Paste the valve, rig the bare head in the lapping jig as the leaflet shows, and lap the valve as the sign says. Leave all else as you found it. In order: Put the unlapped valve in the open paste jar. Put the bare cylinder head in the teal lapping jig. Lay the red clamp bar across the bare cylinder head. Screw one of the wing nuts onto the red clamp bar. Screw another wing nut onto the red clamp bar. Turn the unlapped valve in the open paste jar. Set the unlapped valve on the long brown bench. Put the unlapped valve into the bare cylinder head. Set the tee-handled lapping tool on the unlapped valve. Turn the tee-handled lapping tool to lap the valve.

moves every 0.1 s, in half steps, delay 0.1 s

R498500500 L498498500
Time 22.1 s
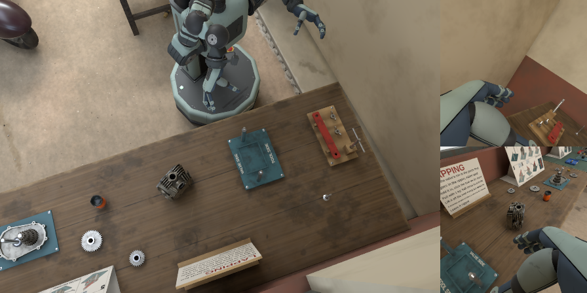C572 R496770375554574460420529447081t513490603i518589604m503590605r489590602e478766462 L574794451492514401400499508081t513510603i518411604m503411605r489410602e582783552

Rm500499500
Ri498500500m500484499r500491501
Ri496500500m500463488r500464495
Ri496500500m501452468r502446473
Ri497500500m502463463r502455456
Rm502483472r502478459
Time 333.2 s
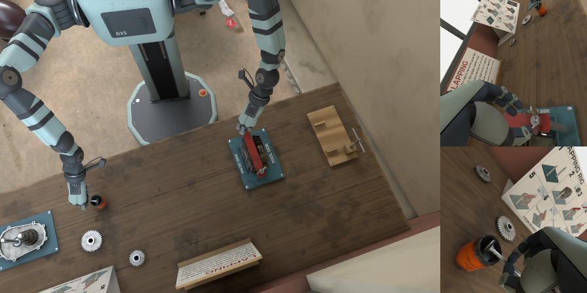C572 R376816303490599491501491400000t514530591i516543591m506538552r492536547e350718368 L513787360501600500550500587025t512480604i520441605m505442605r491466555e517682419

R497478503 L500474502
R497466503 L504462501500504500500
R495462505500502500500 L512458499500512500500
R494464516500508500500 L527464493500522500500
R493466531500516498500 L543474489500530500500
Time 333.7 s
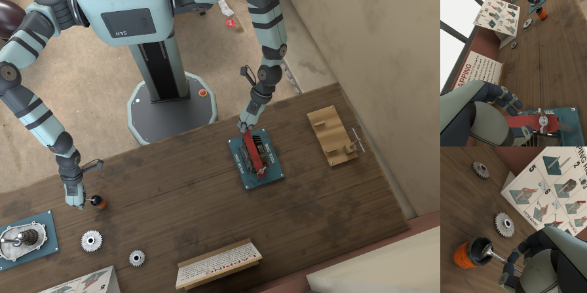C572 R376811304490599500497500400000t514530591i516543591m506538552r492536547e351714369 L515780360501600500553500585025t512480604i520441605m505442605r491466555e515680422

R494472551499526494500e484480512 L550482488500536500500
R492478566496534493500 L552484487500538502500
R488490575496538493500 L550482488500538502500
R486500576499540494500 L551482489500538500500
R487508573499538494500 L550482488500538500500
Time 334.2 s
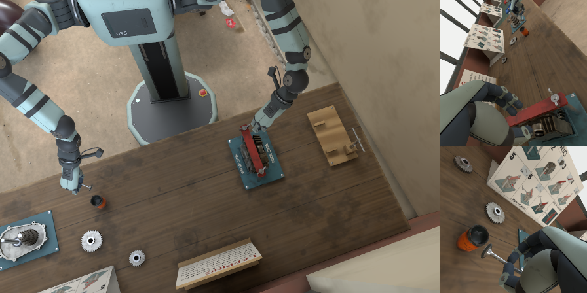C572 R374805319495600500470498405000t514530591i516543591m506538552r492536547e348708372 L528775356500600500579500562025t512480604i520441605m505442605r491466555e524689420

R488510567499536494500 L550482488500538500500
R488508552499528494500 L548482486500538500500
R492506535499518496500 L545484489500534500500
R494502518 L533488494502526500500
Rt501505497i501497498 L522490497500516500500
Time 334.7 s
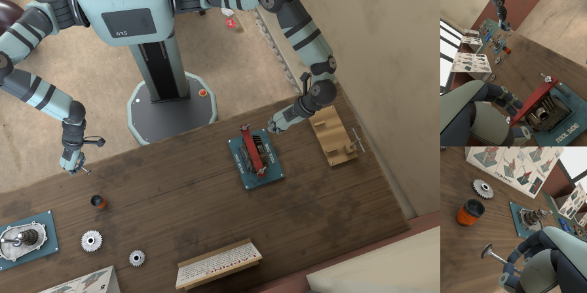C572 R372807332500600499449499414000t514530591i516543591m506538552r492536547e349708372 L540771352500600500593500536025t512480604i520441605m505442605r491466555e532701416

L508492500500508500500
hold
hold
R499500502500502500500
hold
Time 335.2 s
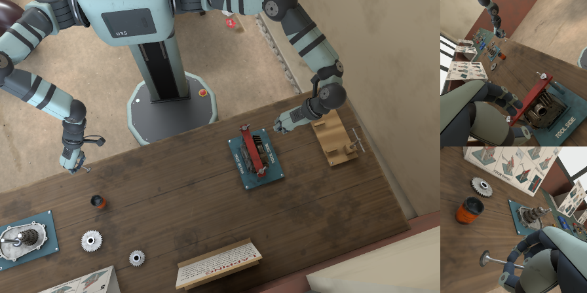C572 R371807332500600499448499415000t515530590i517544592m506538552r492536547e349708372 L544770352500600500596500528025t512480604i520441605m505442605r491466555e534706415

hold
hold
hold
L495498503
L493498504
hold
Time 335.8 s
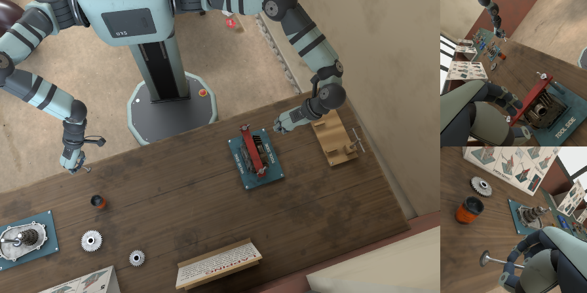C572 R371807332499600499447499415000t515530590i517544592m506538552r492536547e350708372 L543770352500600500596500528025t512480604i520441605m505442605r491466555e534706415

hold
hold
R510500500500498500500
R524504498500496500500
R548508494500492498500
R569510489500488498500
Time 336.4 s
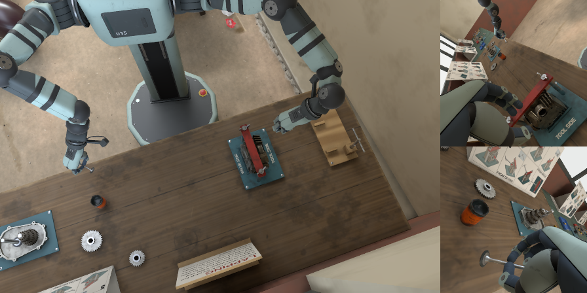C572 R375807332499600500449499414000t515530590i517544592m506538552r492536547e352708371 L543770352500600500596500528025t512480604i520441605m505442605r491466555e534706415

R582510488500486500500e559522481
R585512487500486500500
R585512487500488500500
R587512487500486498500
R588512489500486498500
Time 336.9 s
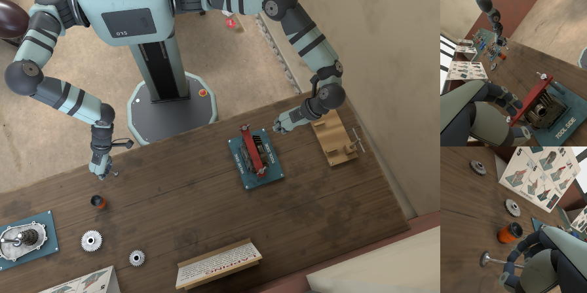C572 R399811327500600500461500408000t515531590i517544592m506538552r492536547e371714367 L543770352500600500596500528025t512480604i520441605m505442605r491466555e534706415

R586512489500486498500
R585512487500486500500
R585512487500486500500
R587512487500486500500
R583512488500486498500
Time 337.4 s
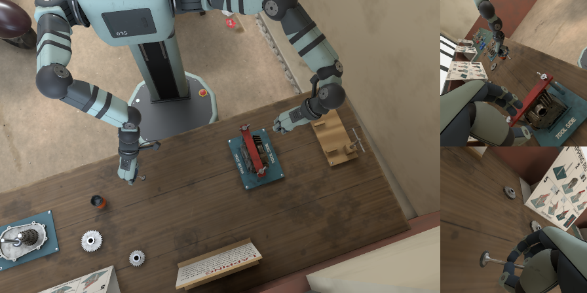C572 R420814324500600500471500404000t515531590i517544592m506538552r492536547e384718367 L543770352500600500596500528025t512480604i520441605m505442605r491466555e533705415

R580512489498488499500
R569514489498488499500
R546520495
R520524497500496500500
R502528501
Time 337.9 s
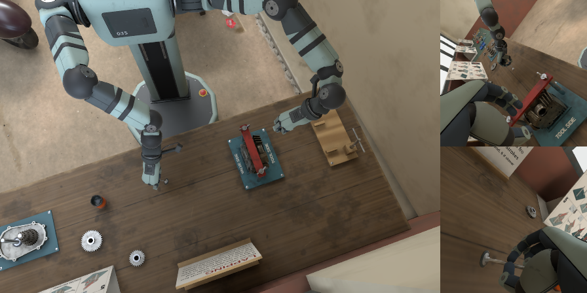C572 R438820321500600500480500402000t515531590i517544592m506538552r492536547e399727370 L543770352500600500596500528025t512480604i520441605m505442605r491466555e533705415

R494528501
R489522505
R483514506
R479512507
R479514505
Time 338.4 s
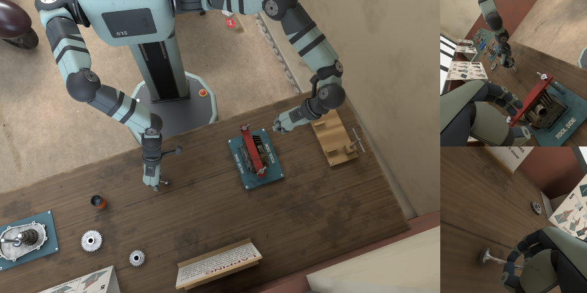C572 R435825322500600500480500402000t515531590i517544592m506538552r492536547e398730369 L543770352500600500596500528025t512480604i520441605m505442605r491466555e533705415

R483514504
R484516504t501504499i500495497
R489516505
R491514504
R493508504
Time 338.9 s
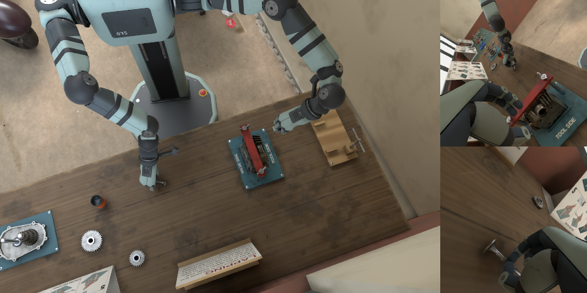C572 R432829322500600500480500402000t515531590i516543591m506538552r492536547e397732369 L543770352500600500596500528025t512480604i520441605m505442605r491466555e533705415

hold
R496500501
hold
hold
R497500503
